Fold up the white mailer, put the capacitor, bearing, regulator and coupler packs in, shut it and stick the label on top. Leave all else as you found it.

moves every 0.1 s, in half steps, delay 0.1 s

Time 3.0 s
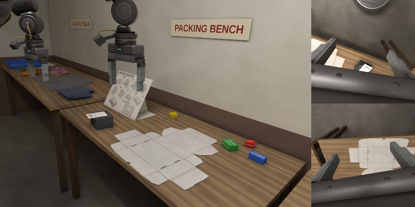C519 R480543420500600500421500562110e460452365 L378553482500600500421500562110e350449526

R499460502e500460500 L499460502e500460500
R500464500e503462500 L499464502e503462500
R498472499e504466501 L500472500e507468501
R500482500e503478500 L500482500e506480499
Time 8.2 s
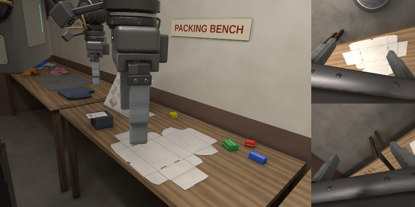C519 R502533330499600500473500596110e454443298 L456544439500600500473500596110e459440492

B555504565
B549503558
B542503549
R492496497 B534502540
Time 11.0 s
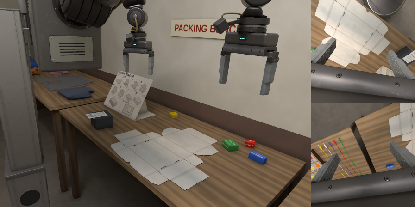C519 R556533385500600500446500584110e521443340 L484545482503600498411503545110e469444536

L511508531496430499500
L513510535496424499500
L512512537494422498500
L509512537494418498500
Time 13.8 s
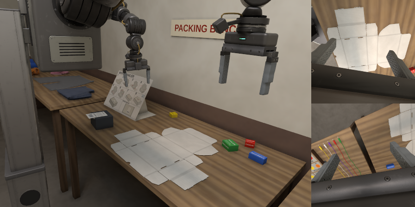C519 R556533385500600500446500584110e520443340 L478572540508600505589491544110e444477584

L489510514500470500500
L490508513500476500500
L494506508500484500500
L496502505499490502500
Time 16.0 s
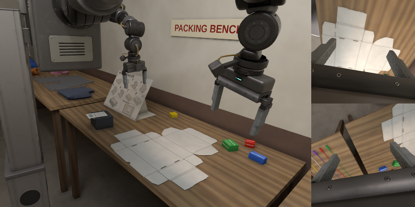C519 R551556380494597522441479578110e514473322 L476574543506600505577492563110e442479585

R478574561518476503500e521598506
R478568577518472503500e528596516
R476566590517466501500e535592530
R478558600517462498500e543580543
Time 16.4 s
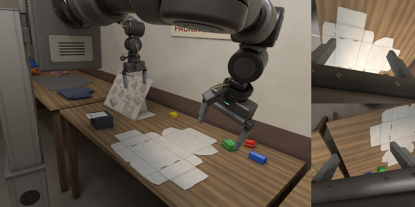C519 R546569392487594532430469564110e517488323 L476574543506600505577492563110e442479585

R477550608515458497500e551574558
R477540611512456494500e557560570
R479532612510452490500e560544577
R483524611507448488500e564532587
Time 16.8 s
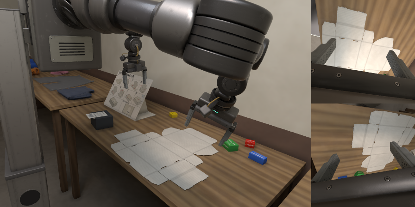C519 R542579414480591536413466537110e527503334 L476574543506600505577492563110e442479585

R484514602504448485500e563516592
R489508593502448481500e559502594 L499500502
R492502585500448480500e555490596
R498498572497450478500e551476595
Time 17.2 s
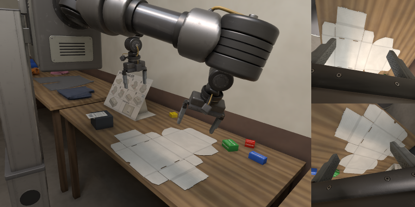C519 R539582437478593529403478496110e543507358 L476574544506600505577492563110e442479585

R505492559494452478500e544464590
R511488551492454474500e540452589
R518486542491458475500e532450583
R521484532491462475500e524450574
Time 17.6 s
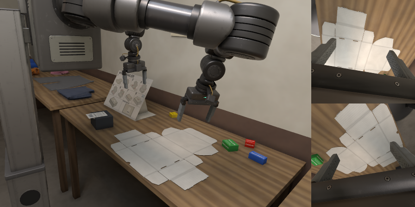C519 R540581447485597520405492469110e549501372 L475574543506600505577492563110e442479585

R524482524490466477500e519448568
R527482518490470477500e513452561
R527482514489474479500e510454553
R524482508491478483500e505456542
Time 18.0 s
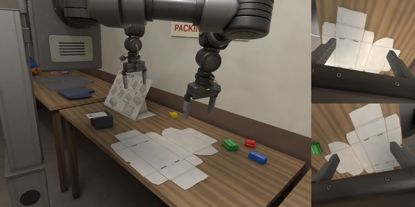C519 R546577452499599510416505445110e554488388 L476574544506600505577492563110e442479585

R521486506493482487500e503464532
R516486505494488488500e502474524
R512492501496492492500e500482520
R506496499498496496500e500488510
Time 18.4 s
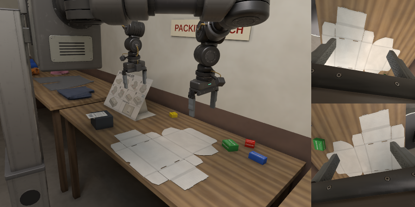C519 R550575453506600506422509437110e554483393 L475574544506600505577492563110e442479586

Re499496504
hold
hold
hold
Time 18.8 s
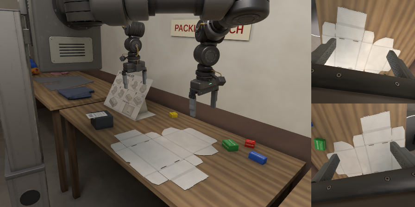C519 R550574453507600506423509436110e554482394 L475574543506600505577492563110e442479586

R500510503500500500460 L502512501501500498460
R504524505500500500460 L506526502501500498460
R509550512499500502460 L512550504500500500460
R514574518500500500460 L519572508500500500460
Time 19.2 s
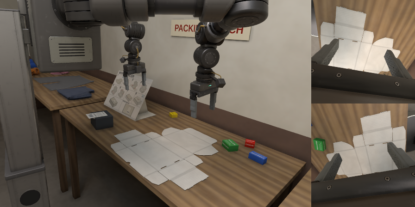C519 R551579454507600506423509436085e554485396 L477579544507600506577491563085e443483585

R516596522500500500460 L524594511500500500460e512566491
R517604523500500500460 L527606514500500500460e513570487
R519608525500500500460 L527610514500500500460
R516610525501500498460 L526610512501500498460
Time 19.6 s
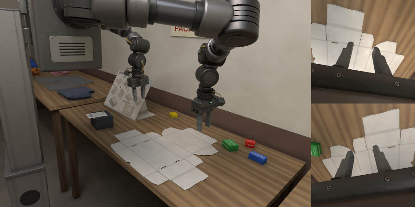C519 R555600459506600505423508436027e553498403 L482600546506600506577492563027e445498582

R516610525501500498473 L529610512501500498473
R516610525 L527610511
R517598523e476562547 L524598511e510564470
R515586519 L520586510e509556469
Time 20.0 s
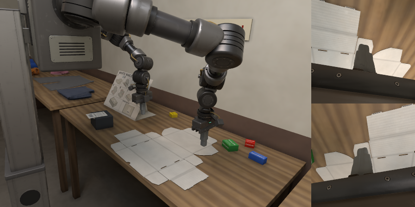C519 R558622464506600505423508436000e549513413 L487622549506600506577492563000e448513576

R511560516 L517562508500500497500e506540476
R504538508 L509540505
R502516504 L504516501
hold
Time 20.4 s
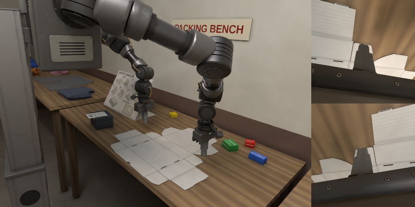C519 R559631466506600505423508436000e546520418 L490631550507600506577491563000e449519573

hold
hold
hold
R500512500494500498500 L501512498502500504500
R499526502490502497500 L501526498505500509500
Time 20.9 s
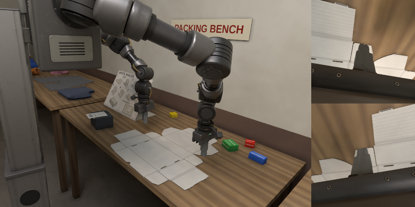C519 R559631466507600506423509436000e546520418 L490631550507600506577491563000e448519573

R496548502481502495500 L501548498508498519500
R496562505475502493500 L503562500512498524500
R495558506475500493500 L502556497511498521500e535558413
R496542505481500495500 L501540496511500516500e522548429
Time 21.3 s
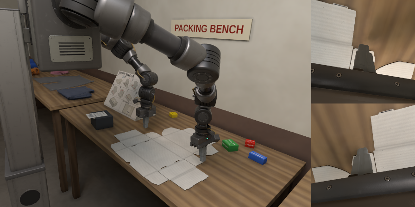C519 R559641467510599491423502436000e535530434 L490641550494599512577497564000e457529557

R497524500490500497500 L497524498505500509500e512530456
R497514500 L498514499e506514476
R500510497 L500510500
R500510500 L501510498
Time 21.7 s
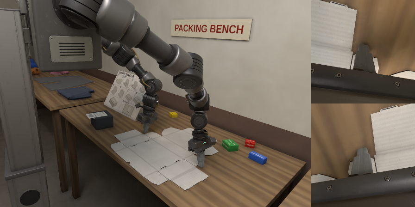C519 R558646467512598485423499436000e530534440 L490646549488598515577500564000e458534551

L500510500
hold
hold
R496506505 L504506495
